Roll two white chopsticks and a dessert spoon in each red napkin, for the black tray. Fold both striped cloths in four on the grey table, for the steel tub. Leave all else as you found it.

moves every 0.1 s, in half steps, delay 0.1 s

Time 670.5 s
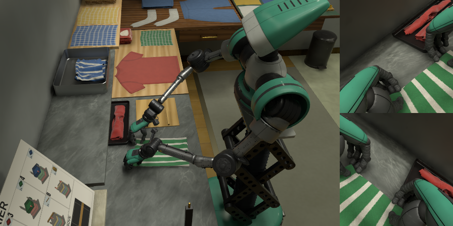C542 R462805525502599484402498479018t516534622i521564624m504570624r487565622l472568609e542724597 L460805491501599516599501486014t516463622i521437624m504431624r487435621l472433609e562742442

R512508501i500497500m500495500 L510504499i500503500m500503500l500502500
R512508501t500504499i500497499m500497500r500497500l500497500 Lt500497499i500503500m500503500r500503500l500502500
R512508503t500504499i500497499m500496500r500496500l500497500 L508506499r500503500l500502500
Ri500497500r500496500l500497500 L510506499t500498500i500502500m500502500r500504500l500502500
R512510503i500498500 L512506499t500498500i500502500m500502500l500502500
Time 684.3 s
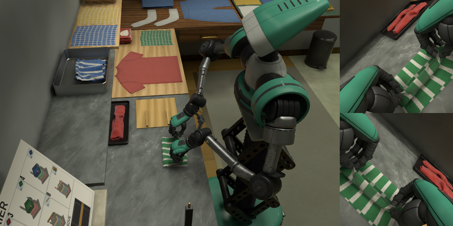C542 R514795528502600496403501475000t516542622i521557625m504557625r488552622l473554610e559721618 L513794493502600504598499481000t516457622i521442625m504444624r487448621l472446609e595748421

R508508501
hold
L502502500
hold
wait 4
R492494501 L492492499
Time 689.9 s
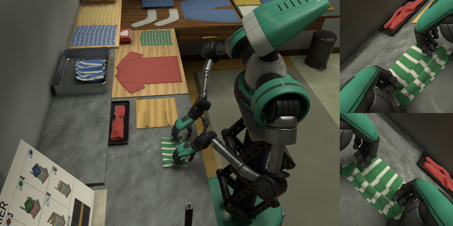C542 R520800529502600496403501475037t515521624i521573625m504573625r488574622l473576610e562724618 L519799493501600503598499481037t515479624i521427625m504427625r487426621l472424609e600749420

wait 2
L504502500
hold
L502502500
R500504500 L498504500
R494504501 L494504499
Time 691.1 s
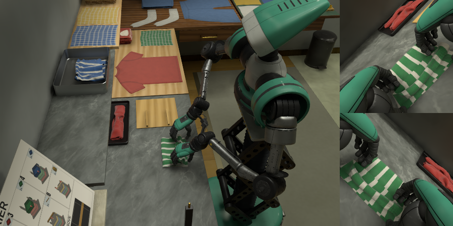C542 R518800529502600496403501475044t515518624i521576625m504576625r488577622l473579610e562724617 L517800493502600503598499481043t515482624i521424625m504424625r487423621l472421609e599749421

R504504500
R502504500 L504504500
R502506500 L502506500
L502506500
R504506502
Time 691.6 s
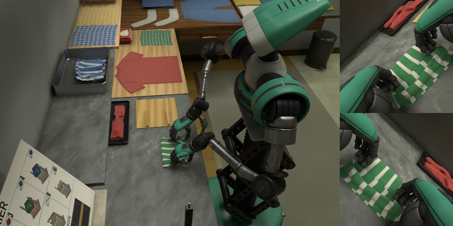C542 R517801528502600496403501475044t515518624i521576625m504576625r488577622l473579610e562724617 L517801493501600504598499481043t515482624i521424625m504424625r487423621l472421609e599749421

L504504500
R502506502 L504506500
hold
R502504500 L502504500
R504504500 L502504500
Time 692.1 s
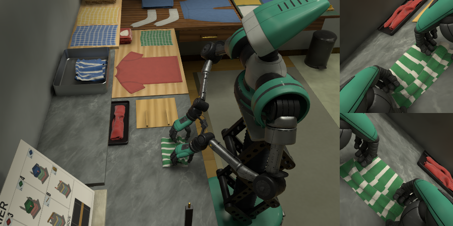C542 R517802529502600496403501475044t515518624i521576625m504576625r488577622l473579610e562725617 L517801493501600504598499481043t515482624i521424625m504424625r487423621l472421609e599749421

R504504500 L502504500
R502504500 L502504500
R502506502 L502506500
hold
R502504500 L502504502
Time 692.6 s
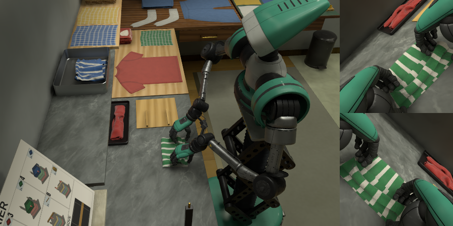C542 R517803529502600496403501475044t515518624i521576625m504576625r488577622l473579610e562725617 L516802493502600503598499481043t515482624i521424625m504424625r487423621l472421609e599749421

R502504500 L504504502
L504504500
R504506502 L502504500
L502506500
R502504500
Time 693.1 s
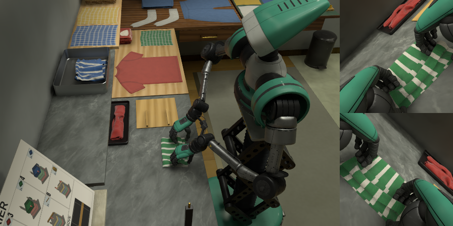C542 R517804529502600496403501475044t515518624i521576625m504577625r488577622l473579610e562725617 L516803493501600504598499481043t515482624i521424625m504424625r487423621l472421609e599749421

hold
hold
hold
R506502501 L506500499
R510500501 L510500499
R514500501 L514500501
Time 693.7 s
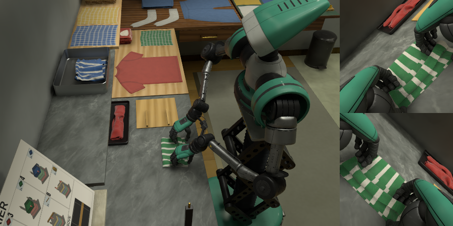C542 R518804529502600496403501475044t515518624i521576625m504576625r488577622l473579610e562725617 L517803493501600503598499481043t515482624i521424625m504424625r487423621l472421609e599749421

R516500501 L516500503
R518500502 L516500503
R516502503e489498495 L514500501
R516502503 L514502501
R514502501 L516502503
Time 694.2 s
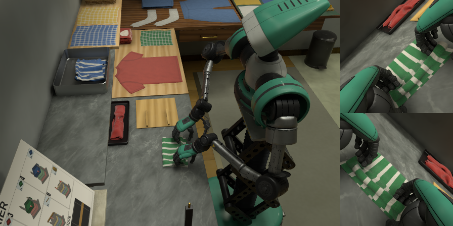C542 R521803529502600496403501475044t515518624i521576625m504577625r488577622l473579610e563725617 L520803493501600503598499481043t515482624i521424625m504424625r487423621l472421609e601749421

R516502501 L516502503
R516502501 L516502501
hold
hold
hold
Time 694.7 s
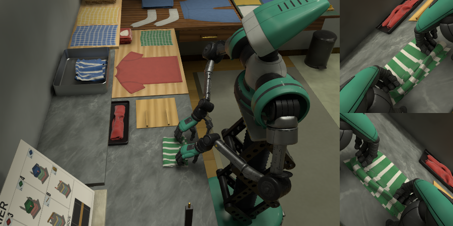C542 R524803529502600496403501475044t515518624i521576625m504577625r488577622l473579610e564725618 L523803493501600503598499481043t515482624i521424625m504424625r487423621l472421609e603749420

hold
hold
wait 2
R508500501 L508500501
R512498501 L512500501502498500500
R514500503 L514502501
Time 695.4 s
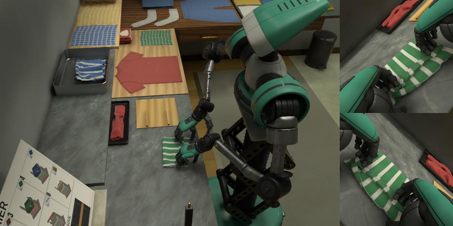C542 R525803529502600496403501475044t515518624i521576625m504577625r488577622l473579610e564725618 L524803494501600504598499481043t515482624i521424625m504424625r487423621l472421609e604749420

R514500503 L514502501500500500500
R516502503 L516502501
R516502501 L516502501
R516502501 L516502503
R516502501 L516502503
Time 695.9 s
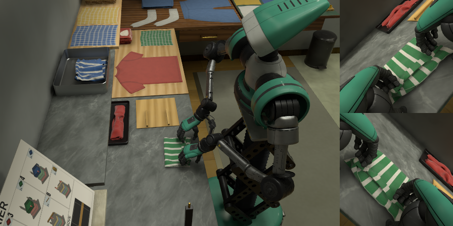C542 R527803529502600496403501475044t515518624i521576625m504577625r488577622l473579610e565725619 L527803494502600504598499481043t515482624i521423625m504424625r487423621l472421609e606749419

R516502503 L516502503
R516502503 L514502501
hold
hold
R502502500502500500500
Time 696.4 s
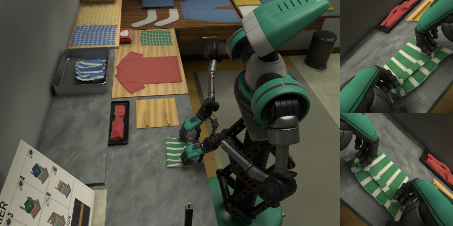C542 R530803530502600496403501475044t515518624i521576625m504577625r488577622l473579610e566725620 L529803494502600504598499481043t515482624i521423625m504424625r487423621l472421609e608748419

hold
hold
R508498501 L510496501
R516492501 L516490503e488498497
R522488502 L522486502
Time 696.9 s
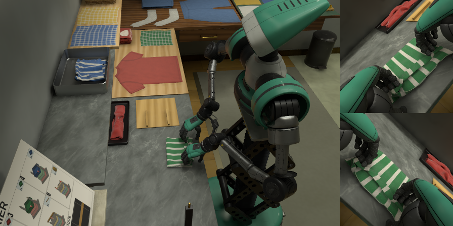C542 R531802530502600496403501475044t515518624i521576625m504577625r488577622l473579610e566725619 L530802494502600504598499481043t515482624i521423625m504424625r487423621l472421609e608748419

R524486502 L524484500
R524482504 L524480502
R522476502 L520474502
R510468501 L510466501
R494460499 L496460498
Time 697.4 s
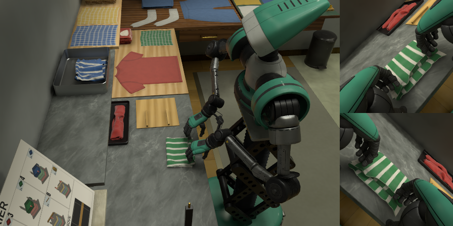C542 R536795530502600496403501475044t515518624i521576625m504577625r488577622l473579610e568723622 L535795495501600504598499482044t515482624i521423625m504424625r487423621l472421609e610747416

R468456497e472480499 L470456497
R449458495e465480495 L449460495
R461474495e473488494 L462474497
L486492499
hold
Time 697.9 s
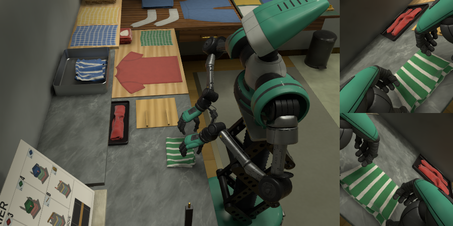C542 R528787529502600496403501475044t515517624i521576625m504577625r488577622l473579610e564719622 L527786494502600504598499482044t515482624i521423625m504424625r487423621l472421609e603747418

hold
hold
R502502500
L502504500
R502504500 L502504500
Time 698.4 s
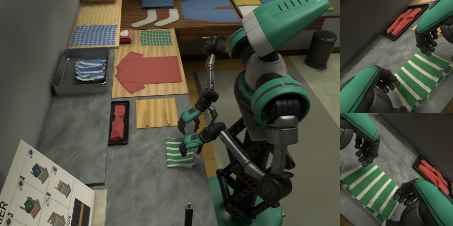C542 R528787529502600496403501475044t515517624i521576625m504577625r488577622l473579610e564720622 L527786494502600504598499482044t515482624i521423625m504424625r487423621l472421609e603748418

L502504500
hold
R502502500
hold
R493500493500502500500i500499500m500499500r500499500l500499500 L497500488
R478500480500504500500 L487496467
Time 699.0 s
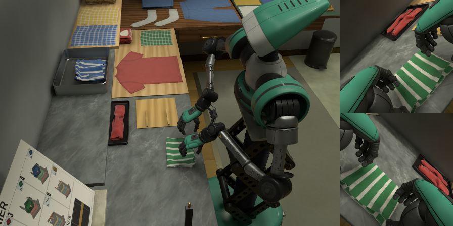C542 R528787529502600496403501475044t515517624i521576625m504577625r488577622l473579610e564720622 L527787494502600504598499482044t515482624i521423625m504424625r487423621l472421609e603748418

R465500471500508500500t500501500l500498500 L479492450
R461500465500508500500i500499500m500499500r500499500 L477490444
R461500465500508500500t501503500r500499500 L477490446500502502500
R463500467502510500500t501507499i500496499m500498499r500499500 L477490446
R463506469502510500500t500502500i500499500m500499500 L477492444
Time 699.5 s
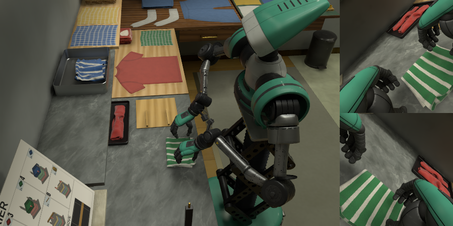C542 R517787521502600496402502481041t515519624i521575625m504575625r488576622l473577610e558725614 L520784481501600504598500481044t515482624i521423625m504424625r487423621l472421609e603742409

R461518469500510500500t500499500e465516451 L477494442
R459526470500510500500 L478494440
R459528470500510500500 L478494438
R461528471500510500500 L476496438
R461528471502510500500 L476496440
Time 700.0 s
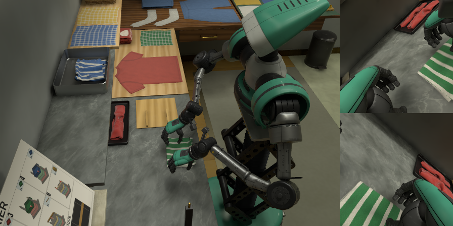C542 R506792513503600497400503491040t515520624i521574625m504574625r488575622l473577610e551730602 L513781465501600505598500481044t515482624i521423625m504424625r487423621l472421609e603733400

R470522477502508500500 L484496453e483478486
R487512489500504500500 L494498476
L501500494
hold
hold
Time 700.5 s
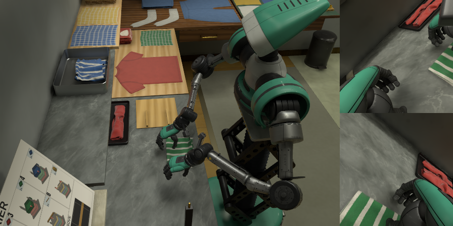C542 R501795509503600497400503495040t515520624i521574625m504574625r488575622l473577610e548732595 L510780457501600505598500481044t515482624i521423625m504424625r487423621l472421609e603726395

hold
hold
L506502499
hold
hold
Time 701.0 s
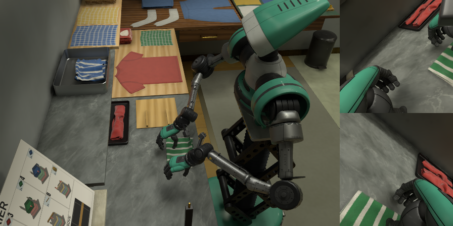C542 R501795509503600497400503495040t515520624i521574625m504574625r488575622l473577610e548732595 L510780457501600505598500481044t515482624i521423625m504424625r487423621l472421609e603726395

hold
R500516502
R500530502500498500500
R502538502
R502536502500498500500
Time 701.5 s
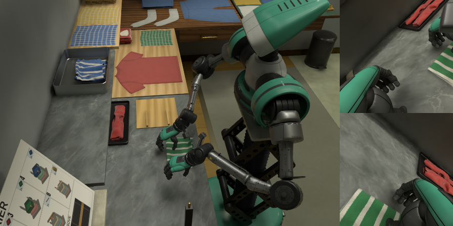C542 R500799509504600497400503495040t515520624i521574625m504574625r488575622l473577610e549733595 L510780457501600504598500481044t515482624i521423625m504424625r487423621l472421609e603726395

R502522502
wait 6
R504500500
hold
hold
hold
R502502502
R502506502
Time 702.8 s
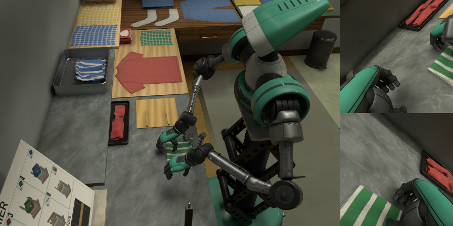C542 R501803509504600497400504494040t515520624i521574625m504574625r488575622l473577610e550734594 L510780457501600504598500481044t515482624i521423625m504424625r487423621l472421609e603726395

R502508502
R504508500
R504508500
R504508500
R502510502
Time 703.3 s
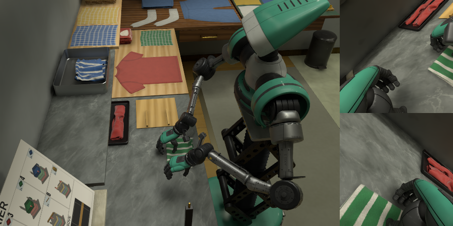C542 R501804509504600497400503494040t515520624i521574625m504574625r488575622l473577610e550735594 L510780457501600504598500481044t515482624i521423625m504424625r487423621l472421609e603726395

hold
R504510502
hold
Rt501500501m500501501
hold
Ri499501500
Rt501502500i500499500m500499500r500495500l500496500
R506508501t501507499i500496500m500498500r500493500l500493500
R508508501t501511498i500494499m500497499
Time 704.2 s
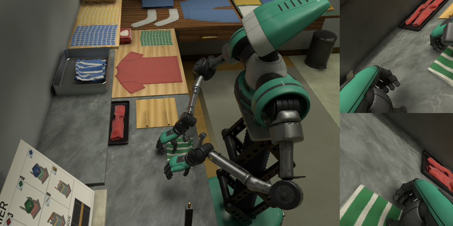C542 R500804509504600497400504494039t515519625i521574625m504574625r488574622l473577610e550735593 L510780457501600504598500481044t515482624i521423625m504424625r487423621l472421609e603726395

R508508503t501514497i500493499m500496499r500496500l500496500
Rt501509498r500497500l500497500
R506506503t501509498i500495499m500496499
R506506501t501507499i500496499m500496500r500497500l500497500
R506508501
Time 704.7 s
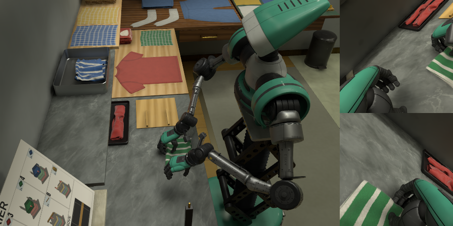C542 R502805509504600497400504494021t516532622i521567624m504569624r488567622l473569610e551735594 L510780457501600504598500481044t515482624i521423625m504424625r487423621l472421609e603726395

R506506501t500505499i500497500m500497500r500497500l500497500
R508508501t500504499i500497500m500497500
R508508503t500504499i500496500r500497500l500497500
Rm500497500
R508508501t500503500i500497500r500498500l500498500
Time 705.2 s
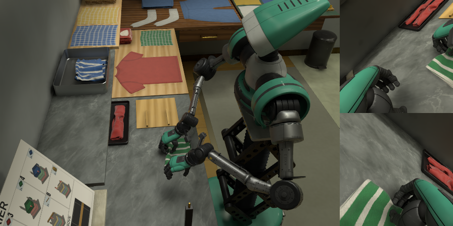C542 R502805509503600497400503494011t516538621i521562624m504565624r488563622l473565610e551736594 L510780457501600504598500481044t515482624i521423625m504424625r487423621l472421609e603726395

R508508501t500503500i500497500m500498500r500498500l500498500
R510508501t500504499m500498500r500498500
R510508503i500496499m500497500r500497500l500498500
Rt500503499l500498500
hold
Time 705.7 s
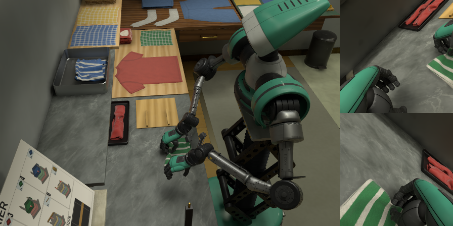C542 R503805509503600497400503494005t516541621i521560624m504561624r488560622l473562610e551736594 L510780457501600504598500481044t515482624i521423625m504424625r487423621l472421609e603726395

Rt500503500l500498500
Rm500499500r500499500
R506508501i500496499m500498500
Rt500503499r500498500
Rl500499500
Rt500505498i499494498m500497499
Rt500506498
hold
Ri500494498
Rt501507498r500499500l500499500
Ri500493499
hold
Rm501497499
Rt501508497i499493497m501496499r500499500l500499500
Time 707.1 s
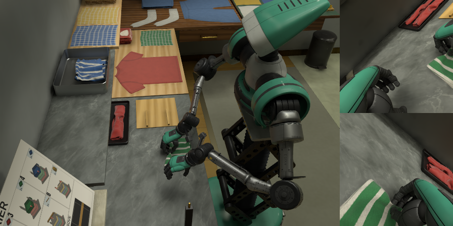C542 R503805509503600497400503494002t516542622i521559625m504559624r488556622l473558610e551736594 L510780457501600504598500481044t515482624i521423625m504424625r487423621l472421609e603726395

Rr500498500
R506504501
R506494503i500492498
R506484501
R506478499
R506478499l500499500
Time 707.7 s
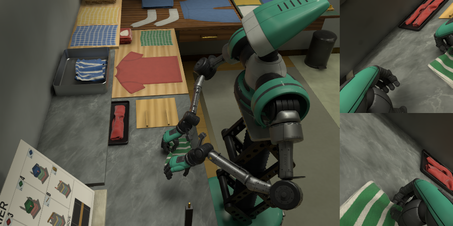C542 R504802510504600497400503494001t516542622i521558625m505558624r488555622l473557610e551735595 L510780457501600504598500481044t515482624i521423625m504424625r487423621l472421609e603726395

R504478502t501509497
R504476502
R508476501500498502500m500497499
R512476501r500499499
R512476501502500502500i499492497m500496499
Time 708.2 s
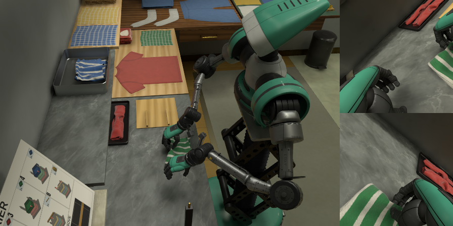C542 R505796510503600497400503493001t516542622i521558625m505558624r488555622l473556610e551734597 L510780457501600504598500481044t515482624i521423625m504424625r487423621l472421609e603726395

R512474501502500502500
R512474499502500504500
R510476501l500499500e488490499
R512476501t501510497
R510482501500498502500
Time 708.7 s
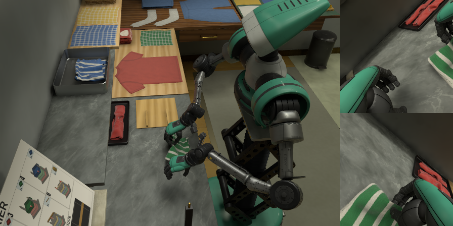C542 R508788510501600498400501494001t516542622i520558625m504557625r488554621l473556610e550732598 L510780457501600504598500481044t515482624i521423625m504424625r487423621l472421609e603726395

R506492501r500499500
Rt501510496i500491497
Rm500496498
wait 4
R502500500
R502492500e511508489 L504492498e487506511
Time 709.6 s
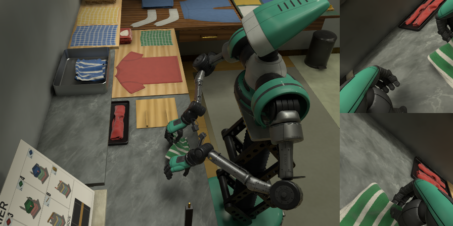C542 R508787510500600498400500493001t516542622i521558625m504558625r488553621l473555610e550732598 L510780457501600504598500481044t515482624i521423625m504424625r487423621l472421609e603726395

R502478500e531510485 L502476498e489496515
R504462500e541502482 L504460500e491484517
R504452502e540492480 L506450499e491476517
R506454501e534484481 L504452500e490474517
R504458502e526478482 L504458500e490474517
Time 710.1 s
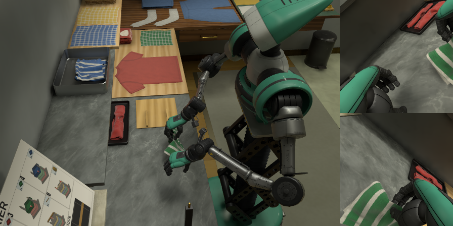C542 R508779510500600498400500493001t516542622i521558625m504558625r488553621l473555610e558733597 L510772457501600504598500481044t515482624i521423625m504424625r487423621l472421609e604721396

R502460500e522478480 L504462500e489474515
R502464500e520478480 L504464500e489476515
R504464502e520478478 L504464498e487476515
R504464502e522478476 L504464498e487478515
R504468500e526482474 L504466500e488478517
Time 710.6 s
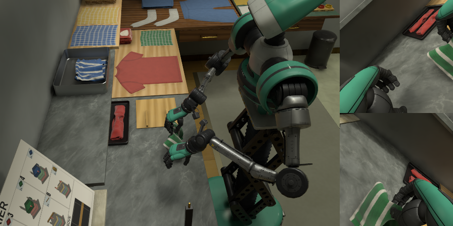C542 R508767510500600498400500493001t516542622i521558625m504558625r488553621l473555610e567727594 L510761457501600505598500481044t515482624i521423625m504424625r487423621l472421609e605712398

R504476500e529484469 L504476500e490482519
Re525496470 Le488496519
hold
hold
hold
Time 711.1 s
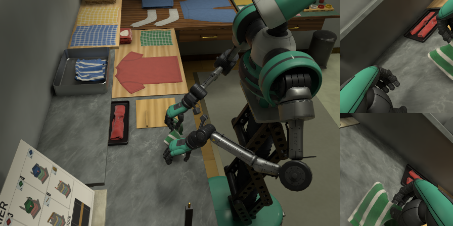C542 R509762510500600498400500493001t516542622i521558625m504558625r488553621l473555610e576725589 L510756457501600504598500481044t515482624i521423625m504424625r487423621l472421609e607706400

hold
hold
hold
hold
hold
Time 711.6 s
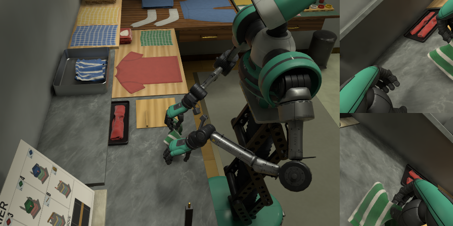C542 R508762510500600498400500493001t516542622i521558625m504558625r488553621l473555610e575725589 L510755457501600504598500481044t515482624i521423625m504424625r487423621l472421609e606706399

B502497500
B509487500
B519475499
B526466499
R491506515500500498500 B527465499
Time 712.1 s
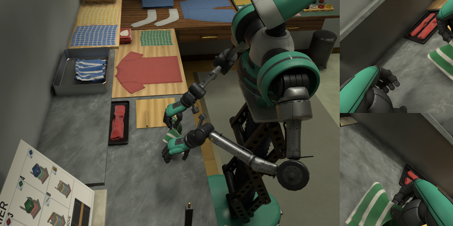C542 R504761515499600499400499493001t516542622i521558625m504558625r488553621l473555610e568725598 L506755462500600505598501481044t515482624i521423625m504424625r487423621l472421609e599706408

B521471500
L506500497 B511484500
L517498486500500502500
hold
R513496487
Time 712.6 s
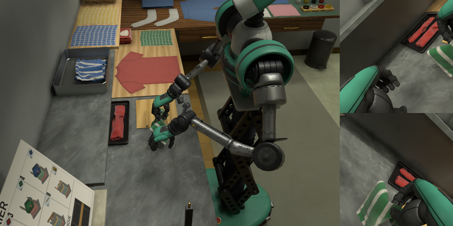C542 R494762527501600498400501493001t516542622i521558625m504558625r488553621l473555610e562725605 L495755474501600504598500481044t515482624i521423625m504424625r487423621l472421609e592706415

hold
hold
hold
hold
hold
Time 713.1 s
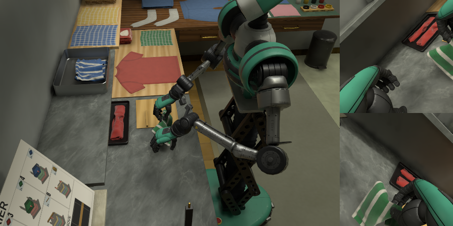C542 R494762526501600499400501493001t516542622i521558625m504558625r488553621l473555610e562725605 L496755473501600504598500481044t515482624i521423625m504424625r487423621l472421609e592706415

hold
hold
L502500502
hold
hold
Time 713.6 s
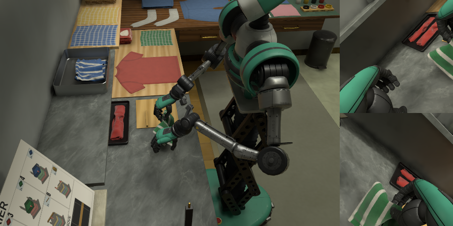C542 R495762526500600499400500493001t516542622i521558625m504558625r488553621l473555610e562725605 L496755473501600504598500481044t515482624i521423625m504424625r487423621l472421609e592706415

L504502500
hold
R504500500
hold
hold
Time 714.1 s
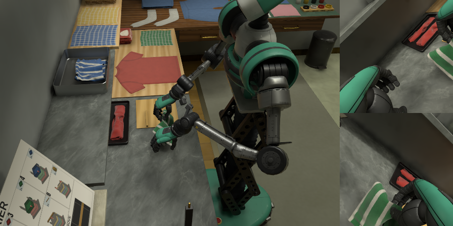C542 R495762526500600499400500493001t516542622i521558625m504558625r488553621l473555610e562725605 L496755473501600504598500481044t515482624i521423625m504424625r487423621l472421609e592707415

hold
hold
hold
hold
hold
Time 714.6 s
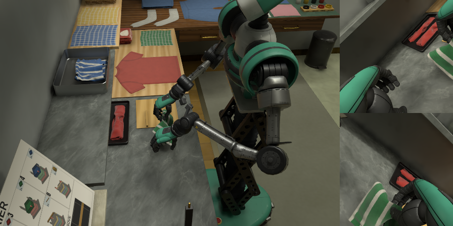C542 R495762526500600499400500493001t516542622i521558625m504558625r488553621l473555610e562725605 L496755473501600504598500481044t515482624i521423625m504424625r487423621l472421609e592707415

hold
hold
hold
hold
hold
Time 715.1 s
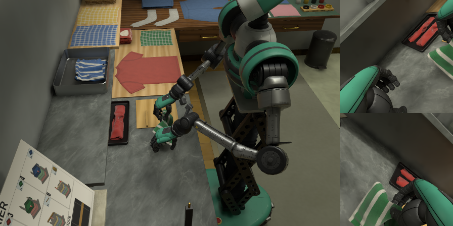C542 R495762526500600499400500493001t516542622i521558625m504558625r488553621l473555610e562725605 L496755473501600504598500481044t515482624i521423625m504424625r487423621l472421609e592707415

hold
hold
hold
hold
hold
